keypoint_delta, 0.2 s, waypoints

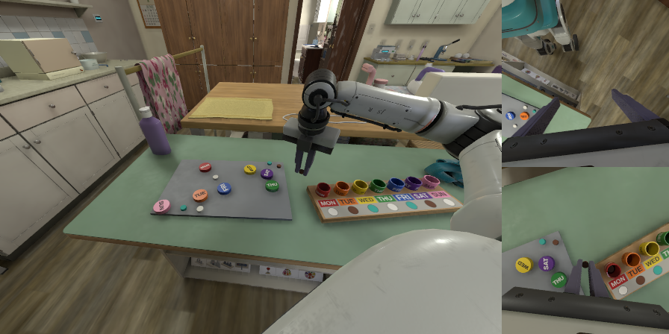R 164 351 405, 10 98 17, 84 1 -54, 16. L -392 180 39, 0 100 0, -85 0 -52, 128. Head -32 40. Camera 1363, 0 64 77, 100 0 0

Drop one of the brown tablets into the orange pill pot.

R581498473521501493502501485 L500500500500500500500500500 E501501
